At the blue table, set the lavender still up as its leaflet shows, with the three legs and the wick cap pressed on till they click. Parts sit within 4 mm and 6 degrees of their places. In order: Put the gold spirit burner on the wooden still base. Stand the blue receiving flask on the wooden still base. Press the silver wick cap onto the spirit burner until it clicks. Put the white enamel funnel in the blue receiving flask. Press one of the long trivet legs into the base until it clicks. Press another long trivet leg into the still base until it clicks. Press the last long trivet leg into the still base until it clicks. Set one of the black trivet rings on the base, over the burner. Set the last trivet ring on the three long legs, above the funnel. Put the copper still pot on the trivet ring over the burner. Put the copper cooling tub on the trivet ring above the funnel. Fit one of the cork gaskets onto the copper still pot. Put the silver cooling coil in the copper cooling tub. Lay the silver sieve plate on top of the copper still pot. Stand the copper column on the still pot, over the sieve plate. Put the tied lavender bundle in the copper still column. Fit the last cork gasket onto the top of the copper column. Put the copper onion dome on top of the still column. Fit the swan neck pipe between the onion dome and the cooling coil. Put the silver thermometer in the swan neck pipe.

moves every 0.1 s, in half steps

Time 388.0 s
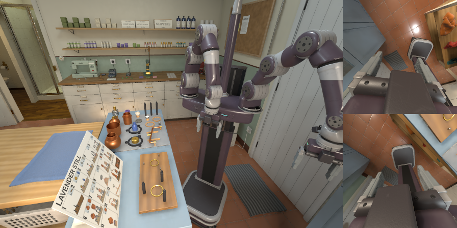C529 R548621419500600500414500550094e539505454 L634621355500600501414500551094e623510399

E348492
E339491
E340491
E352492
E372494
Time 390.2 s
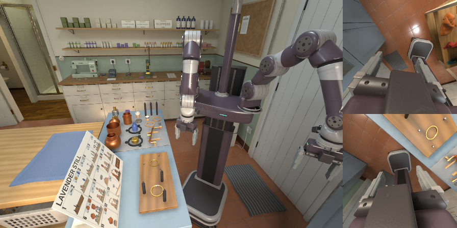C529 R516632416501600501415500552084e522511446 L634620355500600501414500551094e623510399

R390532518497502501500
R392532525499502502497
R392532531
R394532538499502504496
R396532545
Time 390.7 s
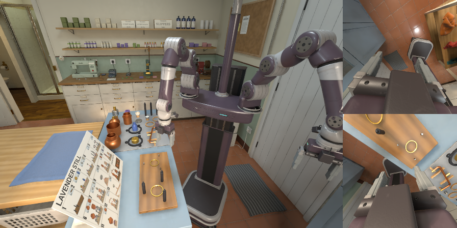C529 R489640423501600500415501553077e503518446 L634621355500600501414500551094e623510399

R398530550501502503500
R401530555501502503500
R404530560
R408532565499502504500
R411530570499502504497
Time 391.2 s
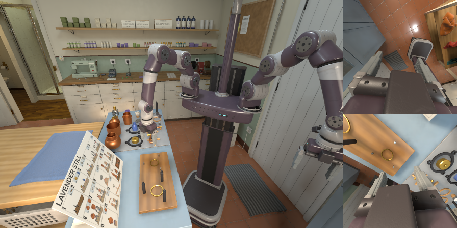C529 R464649437501600499416501555077e484526453 L634620355500600501414500551094e623510399

R415530576501502503500
R420530580
R425530585501502503500
R430530589
R435530593501502503500
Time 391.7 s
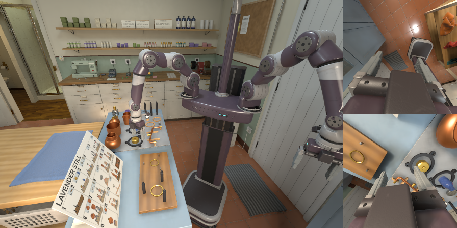C529 R444657458501600499417501556074e468534467 L633620355500600501414500551094e623510399

R441528593
R451526589501502503500
R460522580
R473516561502502501500
R484508539
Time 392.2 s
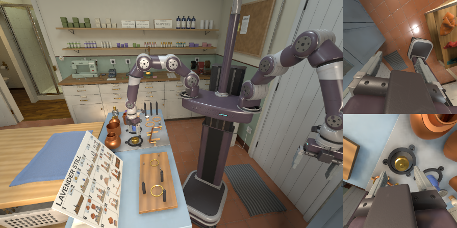C529 R434663477501600499418501557074e460541482 L633620355500600500414500551094e623510399

R492504518
R498500506
hold
hold
hold
hold
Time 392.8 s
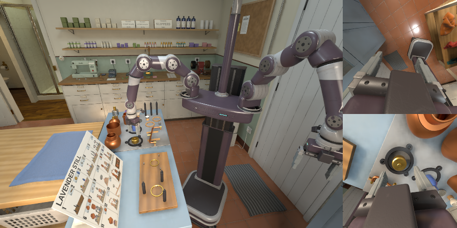C529 R433663478500600500418500557074e459542483 L633620355500600500414500551094e623510399

hold
hold
R503496503
hold
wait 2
R500510500
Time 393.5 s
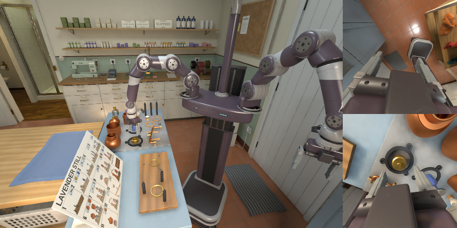C529 R433663479500600500418500557074e459542483 L633620355500600500414500551094e623510399

R501526498
R503546499
R500556500499500502500
R502558501
R502550501
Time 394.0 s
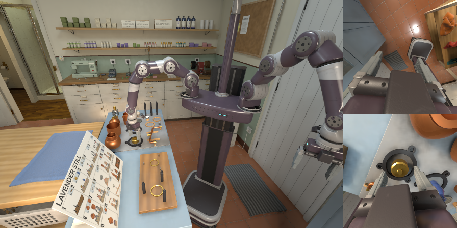C529 R433675478500600500418500557074e456552482 L633620355500600500414500551094e623510399

R501534503
R501518503
R502508501
R502502501
hold
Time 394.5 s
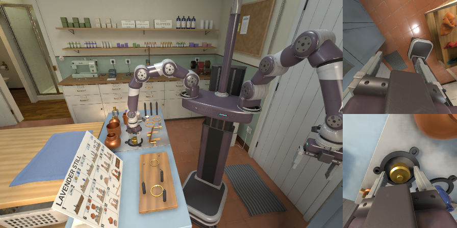C529 R433680478500600500418500557074e455557482 L633620355500600500414500551094e623510399

R499498502500500500460
R499498502500500500460
R502498501500500500460
R502498501500500500490
R502498501500500500490
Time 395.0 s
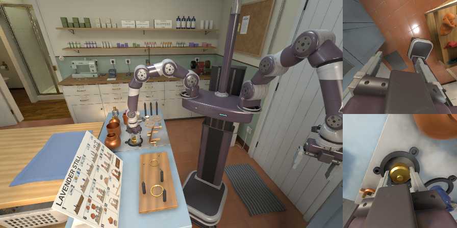C529 R433680478500600500418500557052e455557482 L633620355500600500414500551094e623510399

R501498503499500502490
hold
hold
hold
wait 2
R500482500
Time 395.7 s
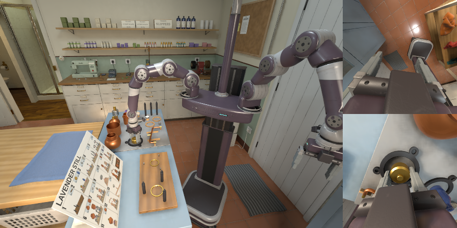C529 R433680478500600500418500557052e455557482 L633620355500600500414500551094e623510399

R501466496
R508454482
R515452461501498498500
R524462432501496498500
R533476408499494497500
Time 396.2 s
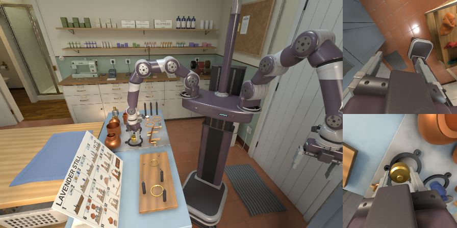C529 R435671470500600501417499556052e459548476 L633620355500600500414500551094e623510399

R537484396498492499500
R540484393498492499500
R542484394498494499500
R543484396498494499500
R543484396498492499500
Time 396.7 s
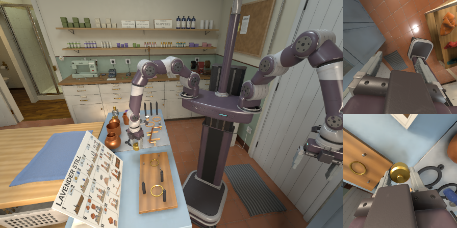C529 R445667443500600501414499551052e468545457 L633620355500600500414500551094e623510399

R544484394498492499500
R546486395498494499500
R549486398498494499500
R549484398498494499500
R551486399498494499500
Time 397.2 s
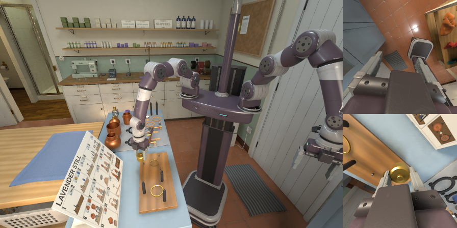C529 R457663416499600501411499546052e480545441 L634620355500600500414500551094e623510399

R553486399498492499500
R553484399498492499500
R555484400498494499500
R556488402499494497500
R556498409499494497500
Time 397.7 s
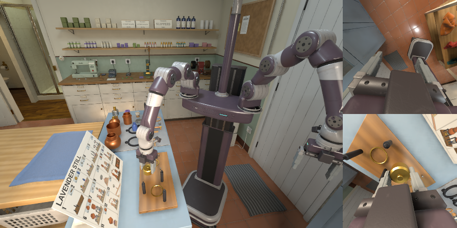C529 R471660390500600501409499541052e493550429 L634620355500600500414500551094e623510399

R551512418498494499500
R540536439
R525554462
R512552483496498499500
R504536495
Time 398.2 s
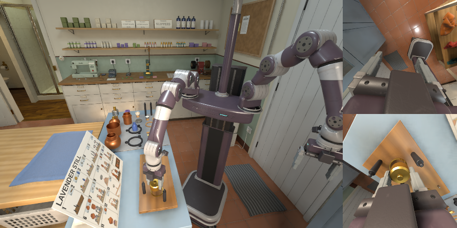C529 R480669375500600501408500538052e499564422 L634621355500600501414500551094e623509399

R499518502
hold
hold
hold
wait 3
R497498503
